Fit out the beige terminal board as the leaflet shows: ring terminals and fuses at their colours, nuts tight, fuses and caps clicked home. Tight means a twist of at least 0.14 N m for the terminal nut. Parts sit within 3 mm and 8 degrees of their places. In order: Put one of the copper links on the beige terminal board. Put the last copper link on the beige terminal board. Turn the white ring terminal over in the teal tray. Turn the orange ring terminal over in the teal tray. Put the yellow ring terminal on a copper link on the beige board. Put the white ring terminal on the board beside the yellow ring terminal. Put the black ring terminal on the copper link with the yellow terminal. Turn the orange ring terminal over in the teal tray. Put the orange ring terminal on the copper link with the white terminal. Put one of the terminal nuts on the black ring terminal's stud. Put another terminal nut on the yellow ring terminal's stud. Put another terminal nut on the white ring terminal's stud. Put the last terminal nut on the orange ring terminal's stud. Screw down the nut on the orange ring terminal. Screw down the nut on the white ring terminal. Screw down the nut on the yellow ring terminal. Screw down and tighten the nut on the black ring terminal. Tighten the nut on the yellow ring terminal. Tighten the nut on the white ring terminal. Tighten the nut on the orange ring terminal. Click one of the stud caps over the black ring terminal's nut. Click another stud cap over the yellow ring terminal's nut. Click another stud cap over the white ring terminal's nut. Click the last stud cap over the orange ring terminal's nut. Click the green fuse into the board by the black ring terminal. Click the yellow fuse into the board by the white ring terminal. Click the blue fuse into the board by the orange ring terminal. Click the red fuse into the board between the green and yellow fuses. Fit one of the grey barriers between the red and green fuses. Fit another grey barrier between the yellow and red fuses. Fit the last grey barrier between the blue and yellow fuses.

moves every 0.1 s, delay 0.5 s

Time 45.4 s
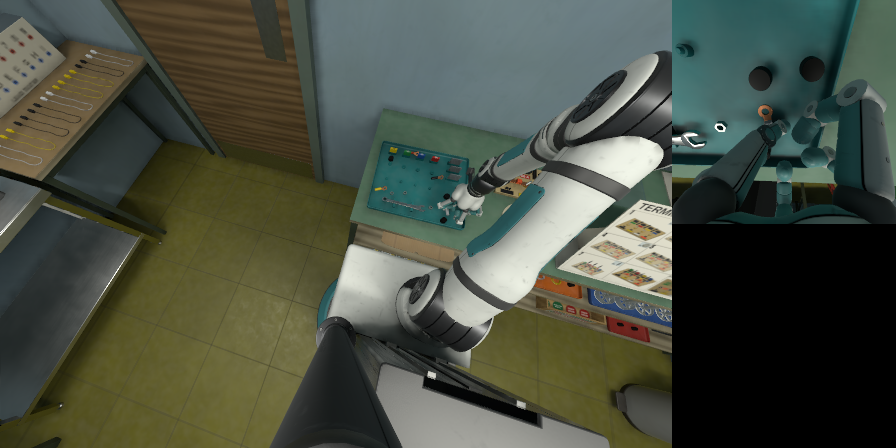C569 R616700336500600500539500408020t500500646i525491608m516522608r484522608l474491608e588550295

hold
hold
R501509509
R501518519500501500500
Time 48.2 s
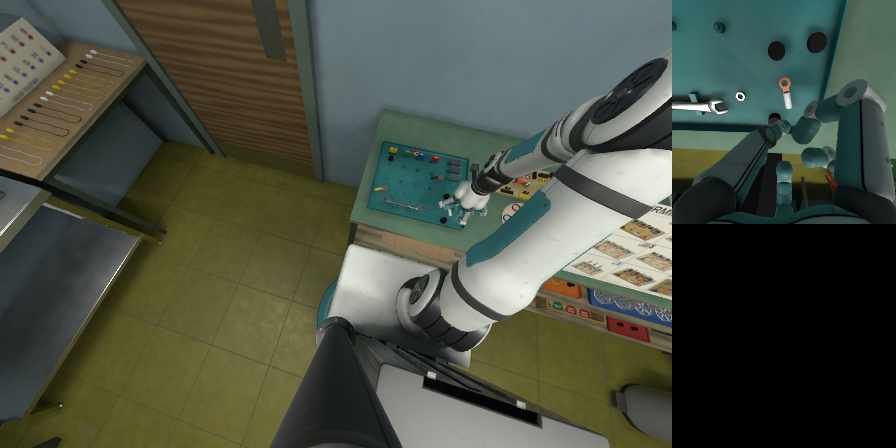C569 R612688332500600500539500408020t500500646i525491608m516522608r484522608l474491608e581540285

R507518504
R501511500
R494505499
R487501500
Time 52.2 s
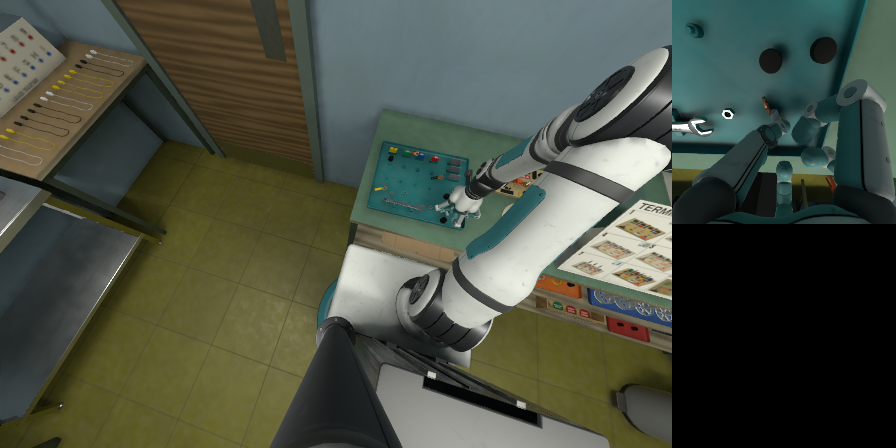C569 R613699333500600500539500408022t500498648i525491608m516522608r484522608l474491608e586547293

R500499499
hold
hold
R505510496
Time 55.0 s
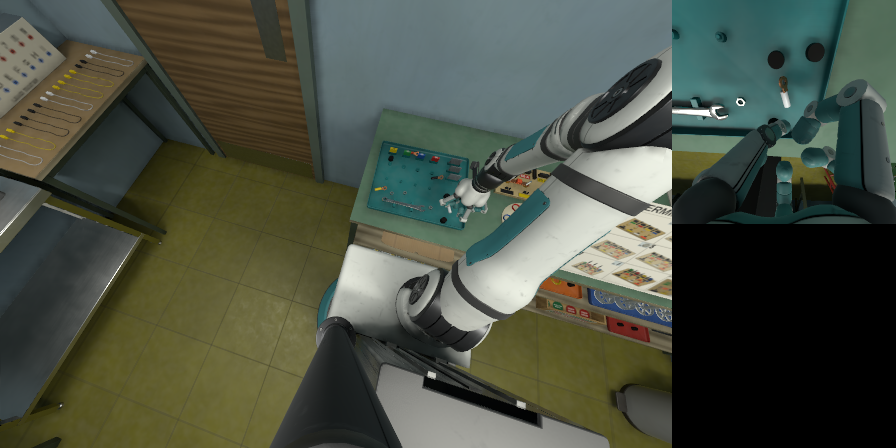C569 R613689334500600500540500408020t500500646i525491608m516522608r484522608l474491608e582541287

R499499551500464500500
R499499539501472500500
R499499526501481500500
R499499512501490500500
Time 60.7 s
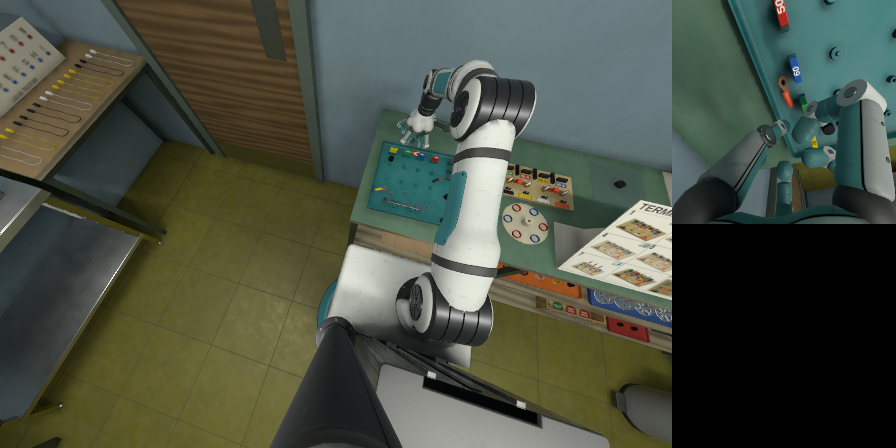C569 R582688410500600500400500494020t500500646i525491608m516522608r484522608l474491608e568574323

R508523483
R504518489
R502511496
R501505503
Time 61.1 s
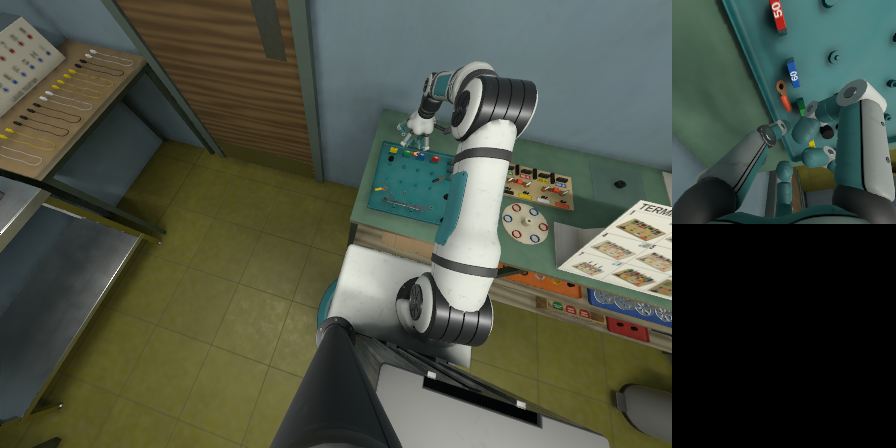C569 R583692407500600500400500494020t500500646i525491608m516522608r484522608l474491608e568574323

R502501507
hold
R501496500
R500489499
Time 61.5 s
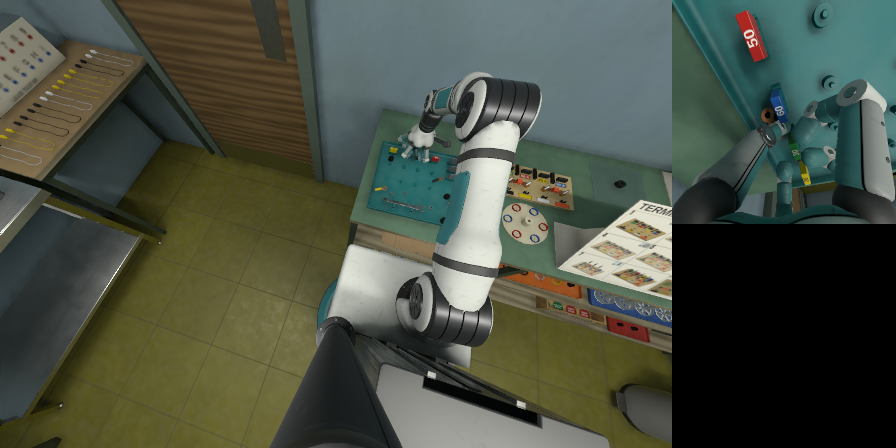C569 R585700402500600500400499495020t500500646i525491608m516522608r484522608l474491608e570575323

R499482502
R496477508
R493475514
R493479514
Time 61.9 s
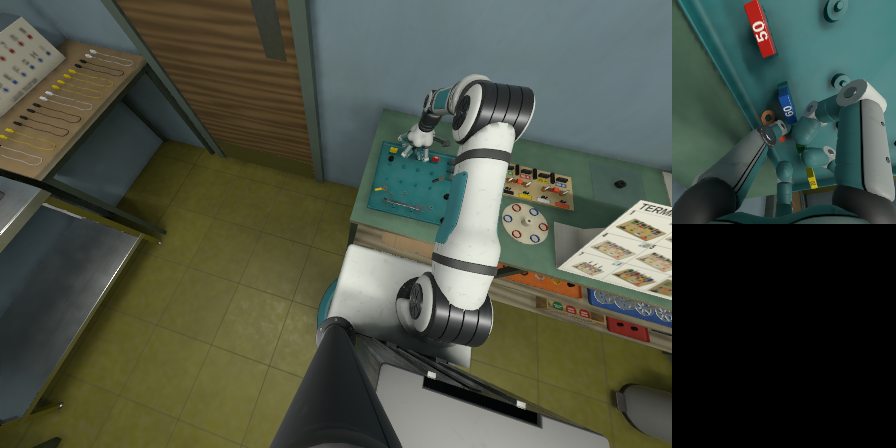C569 R586701404500600500400500495020t500500646i525491608m516522608r484522608l474491608e570578324

R496485510
R498492505
hold
hold
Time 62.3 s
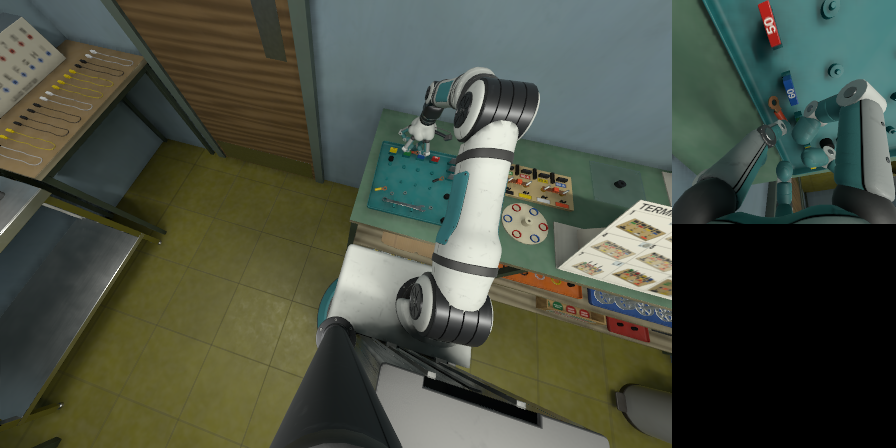C569 R585694407500600500400500495020t500500646i525491608m516522608r484522608l474491608e569575323

hold
R503499498500514500500
R505498497499530499500
R506498496498540499500
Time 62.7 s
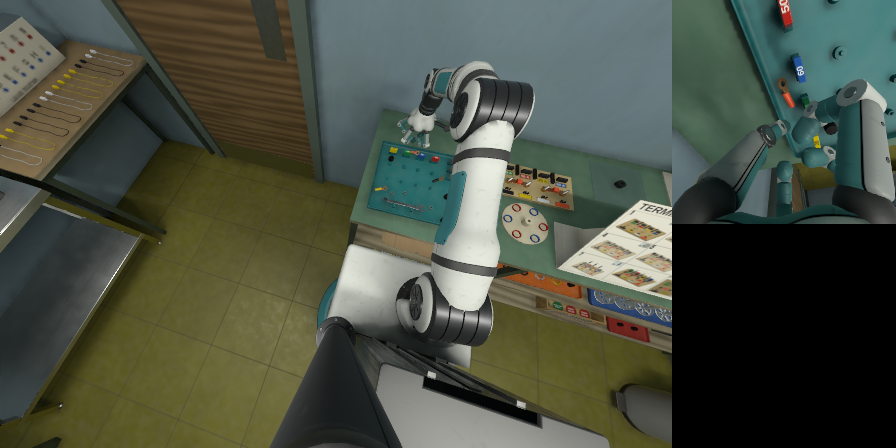C569 R583689411500600500400500495020t500500646i525491608m516522608r484522608l474491608e568575323

R506498495498546498500
R507499495498548497500
R507499495497548497500
R507499495498548497500
R507498496498548496500
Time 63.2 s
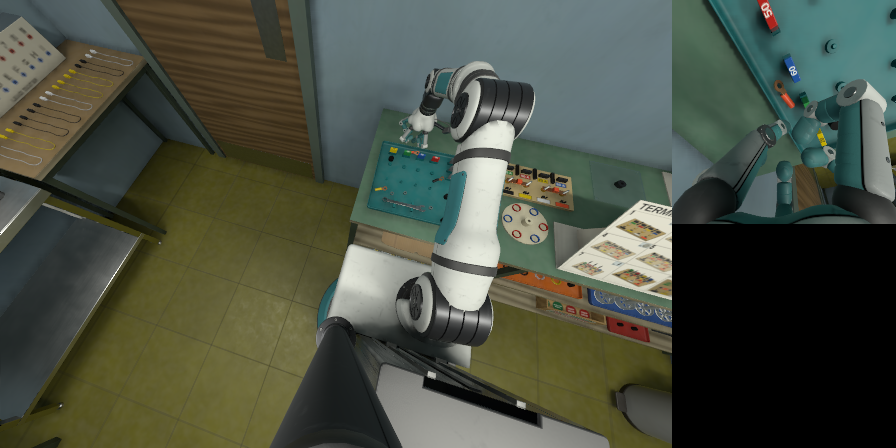C569 R584689411500600499401500516020t500500646i525491608m516522608r484522608l474491608e568576323

R506498495498549496500
R506499495498549495500
R507499495499548495500
R507498496499548494500
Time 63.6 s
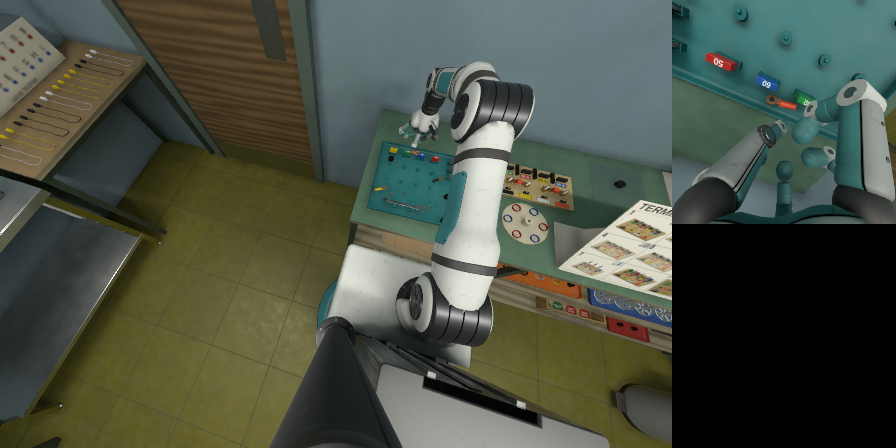C569 R586688409502600495435505576020t500500646i525491608m516522608r484522608l474491608e569577324

R506498495498548494500
R506499495499548493500
R507499495499547492500
R506499496499545493500
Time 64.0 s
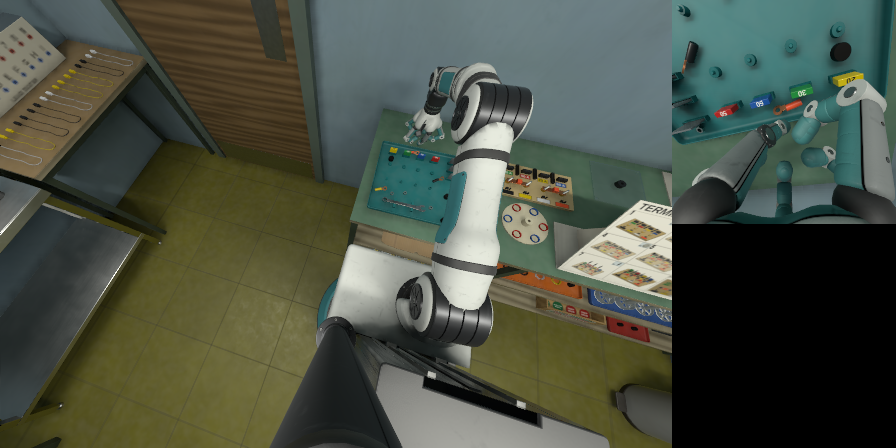C569 R589688407503599490502510599020t500500646i525491608m516522608r484522608l474491608e570578324

R505499496499537494500
R504498497500526495500
R502498498500514497500
hold
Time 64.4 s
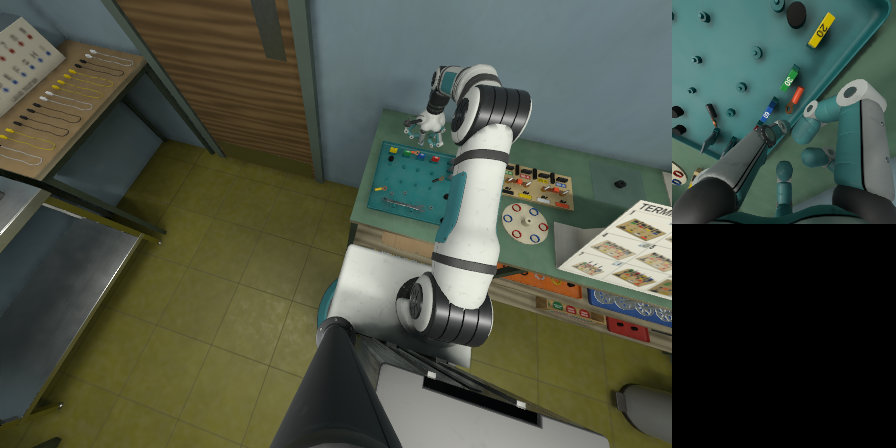C569 R591688406503599486568508573020t500500646i525491608m516522608r484522608l474491608e571580325

hold
R501499499
R499500499
R491505501
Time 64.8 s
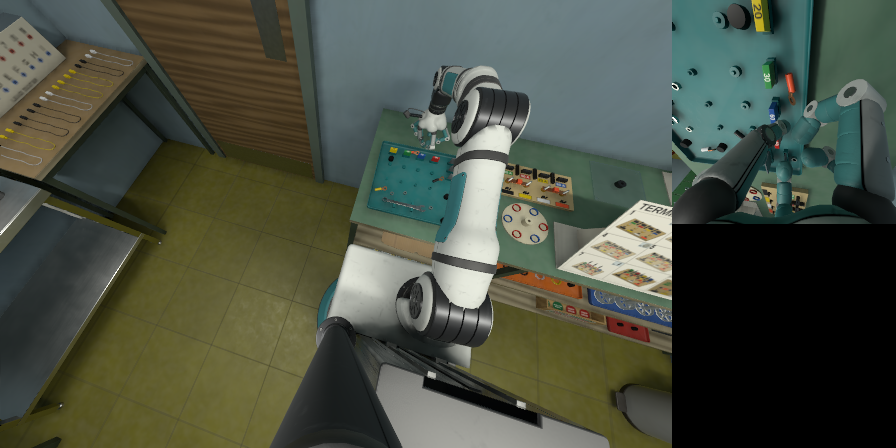C569 R593688404504598483596501527020t500500646i525491608m516522608r484522608l474491608e572581325

R481512504
R474516506501500501500
R473518506
R477517505
R483518503
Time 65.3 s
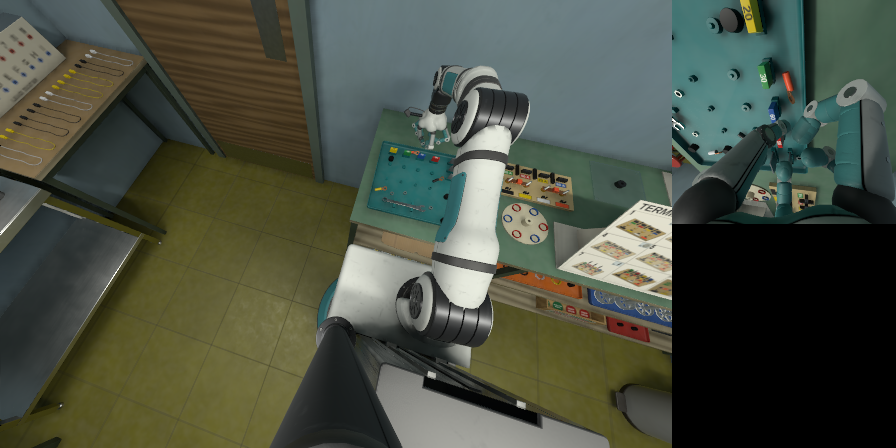C569 R593688404504598482597500523020t500500646i525491608m516522608r484522608l474491608e572581325

R492514501
R499509500
R505503499
R510501498
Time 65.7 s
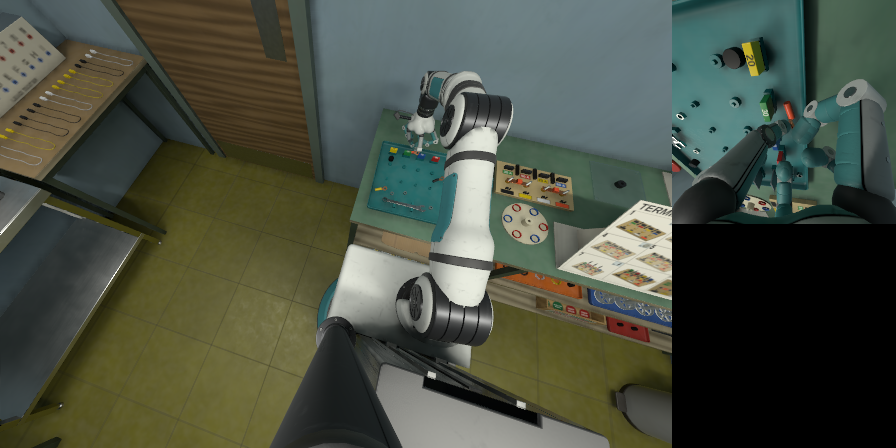C569 R583694407504598483597500523020t500500646i525491608m516522608r484522608l474491608e567586328

R513499497
R513499497
R508498498
R503496499
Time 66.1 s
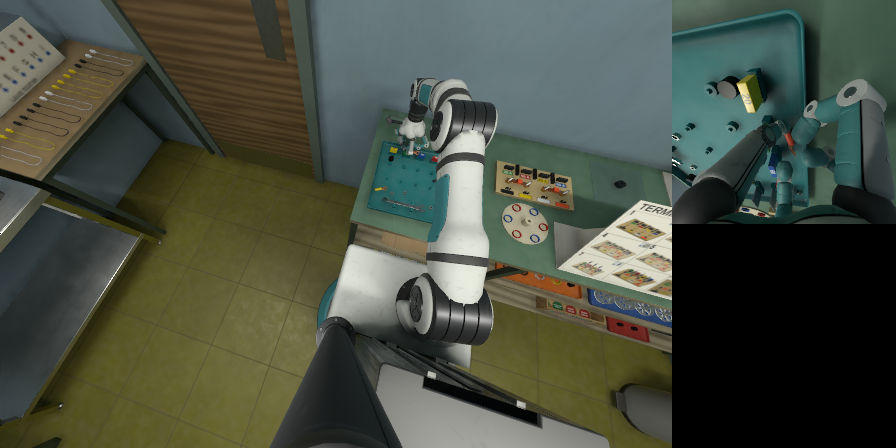C569 R579701408504598483597501523020t500500646i525491608m516522608r484522608l474491608e566591330

R503488499
R509480497
R522475493
R532474491
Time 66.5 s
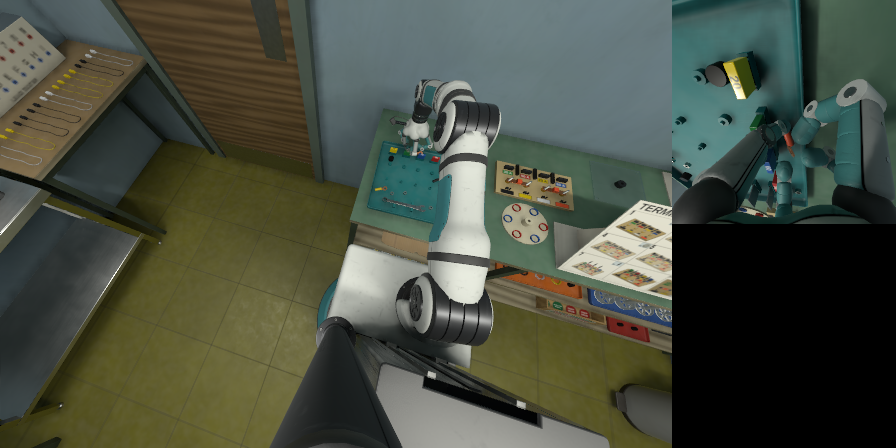C569 R583701408503598483597501523020t500500646i525491608m516522608r484522608l474491608e568591329

R531479492
R523485494
R512492496
hold
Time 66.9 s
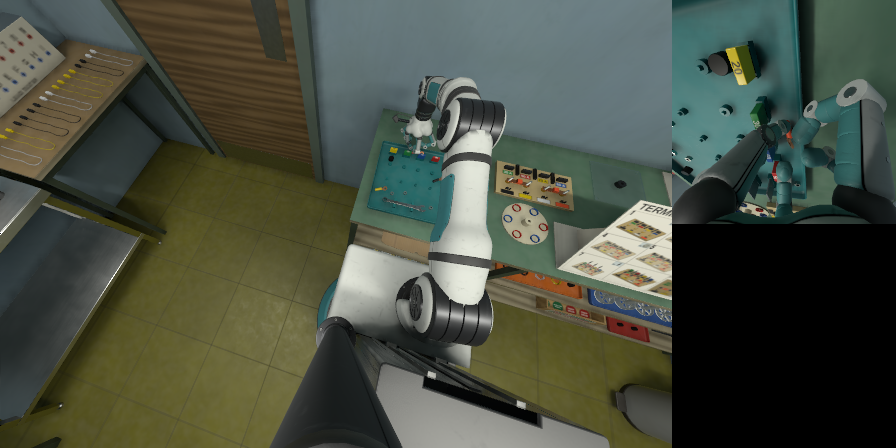C569 R586697407503599483597501523020t500500646i525491608m516522608r484522608l474491608e569588328

R500499499
hold
R499500499
R491504501501500503500
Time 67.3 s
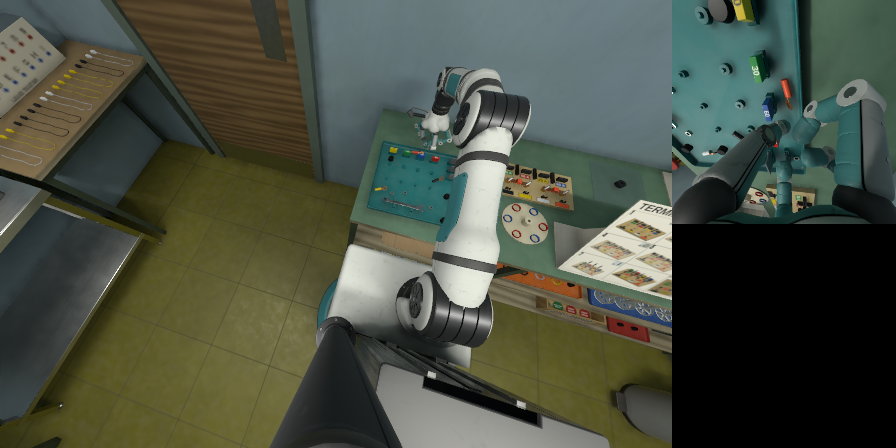C569 R597689405503599483597501523020t500500646i525491608m516522608r484522608l474491608e574583326

R482509503501500505500
R475513505501500507500
R473515505501500507500
R479516504501501506500
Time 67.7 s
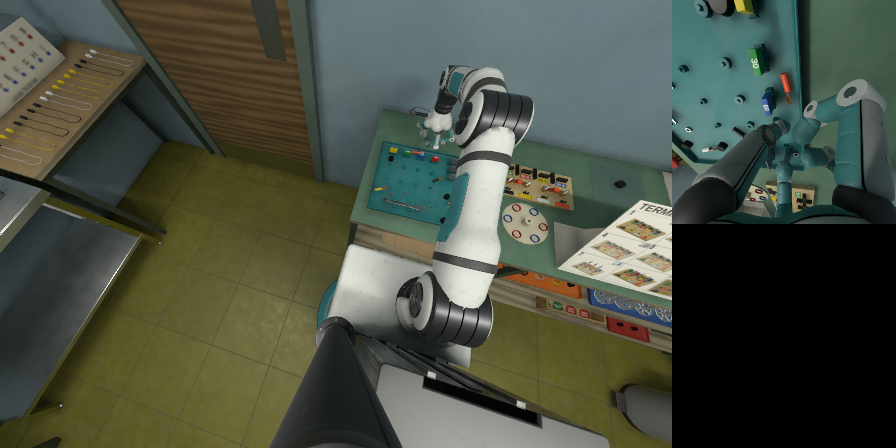C569 R598688405503598483597501523020t500500646i525491608m516522608r484522608l474491608e574582325

R487515503502501504500
R494512501501500503500
R499508499
R505503498
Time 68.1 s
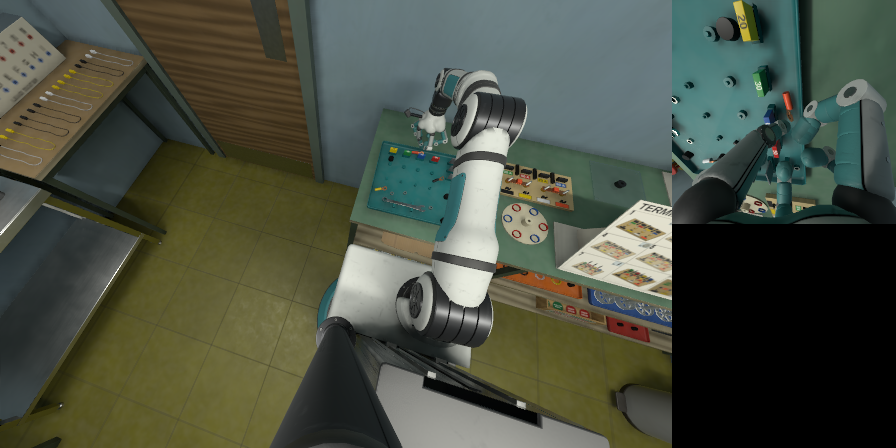C569 R591692406497599484597507523020t500500646i525491608m516522608r484522608l474491608e573585327

R510500497
R514499497
R516499497
R517499497
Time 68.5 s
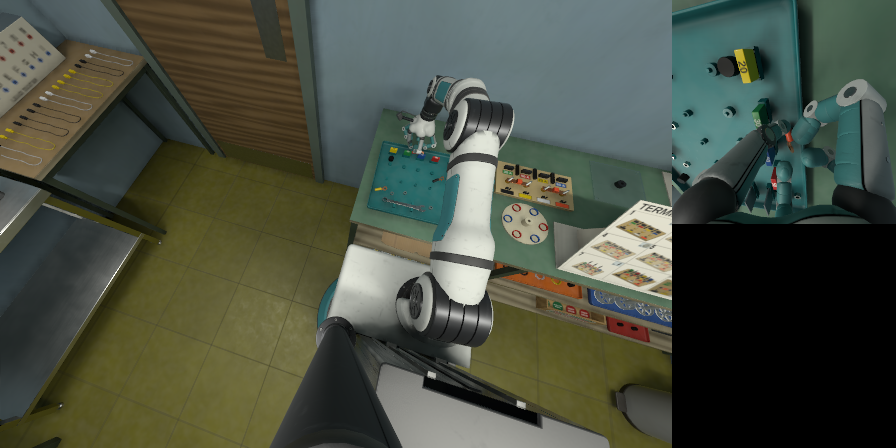C569 R584698408491598485597512523020t500500646i525491608m516522608r484522608l474491608e572590328

R516499497
R516499496
R516499496
R516499497
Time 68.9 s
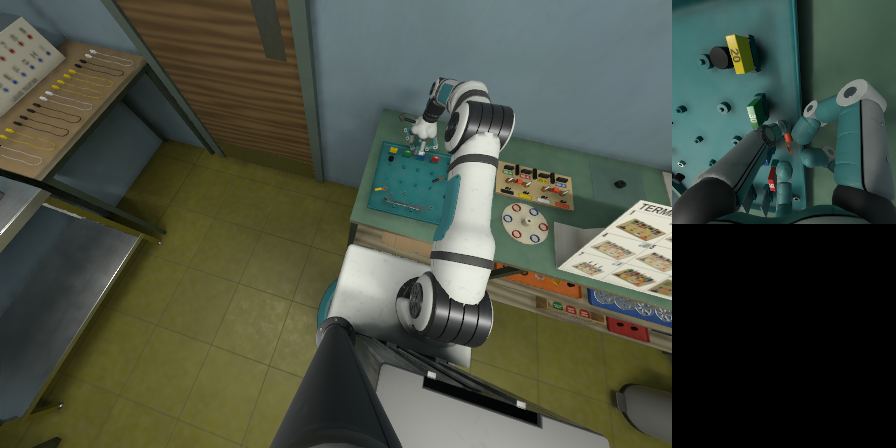C569 R588700408490598485597513523020t500500646i525491608m516522608r484522608l474491608e574591328

R514499498
R508498498
R502496498
R502489498
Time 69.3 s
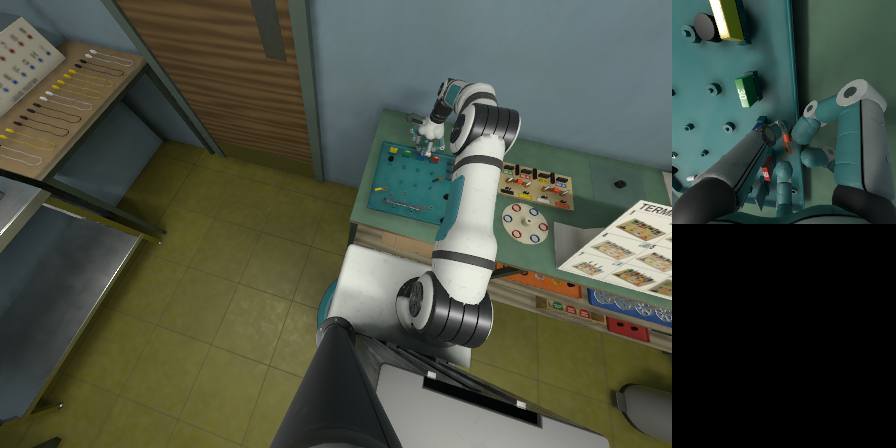C569 R594700407490598485597513523020t500500646i525491608m516522608r484522608l474491608e577592328

R508482496
R520479493
R530480491
R530484491
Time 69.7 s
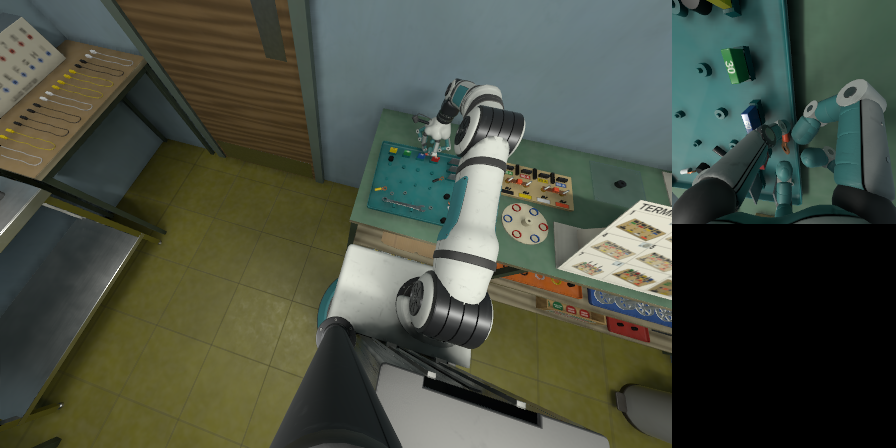C569 R600699406490598485597513523020t500500646i525491608m516522608r484522608l474491608e579593327

R522489493
R511494496
hold
hold
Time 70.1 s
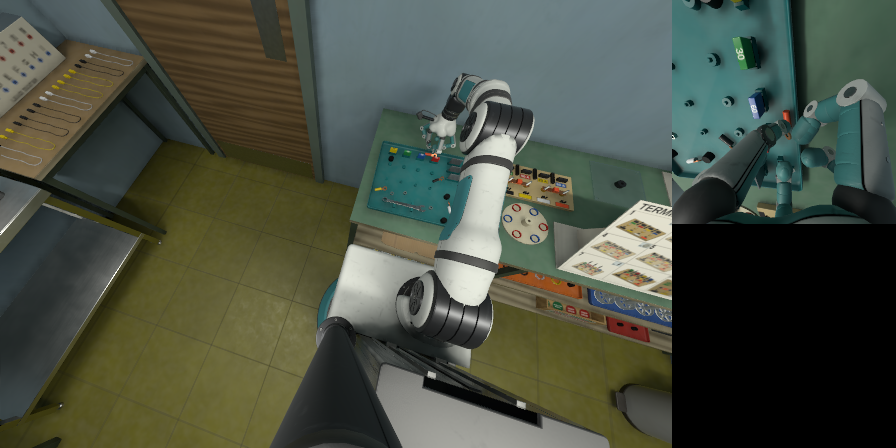C569 R604693405490598485597513523020t500500646i525491608m516522608r484522608l474491608e581589326

hold
R498499500502487502500
R496499502503473504500
R495499503504463505500
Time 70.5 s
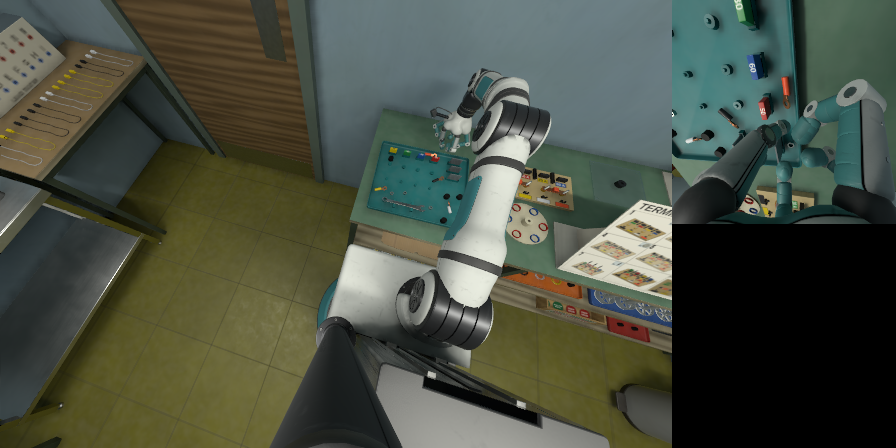C569 R613689402490598485597513523020t500500646i525491608m516522608r484522608l474491608e585587324

R494500503504458506500
R494500503504456507500
R494500503505455507500
R494499503505455507500
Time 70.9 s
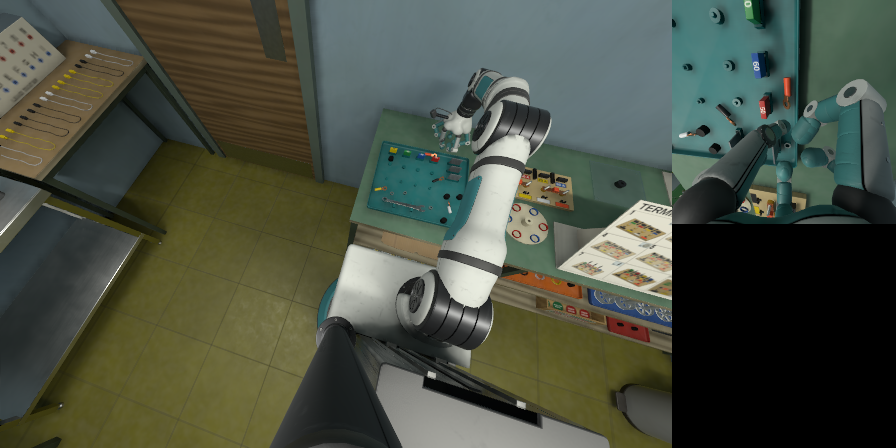C569 R612689403490598486592514535020t500500646i525491608m516522608r484522608l474491608e585587324

R493498503505455506500
R494499504504455506500
R494499504504455507500
R494500503504455507500
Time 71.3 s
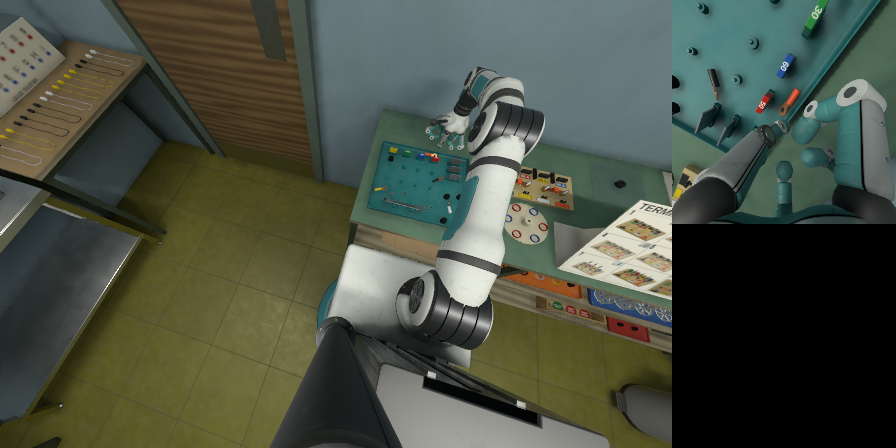C569 R610689405490598485553518583020t500500646i525491608m516522608r484522608l474491608e584588325

R494500503505455507500
R494499503505456507500
R494499503504458506500
R495499502503466505500
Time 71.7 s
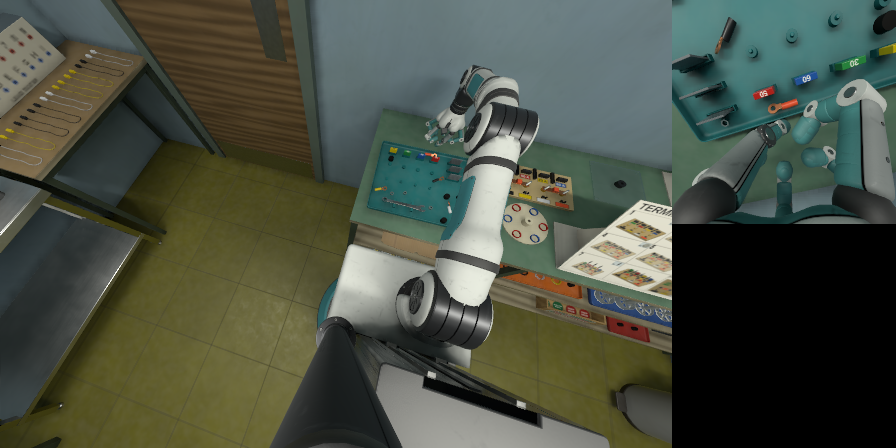C569 R607689407491598485487513598020t500500646i525491608m516522608r484522608l474491608e582589325

R497499501503476504500
R499499500502488502500
hold
hold
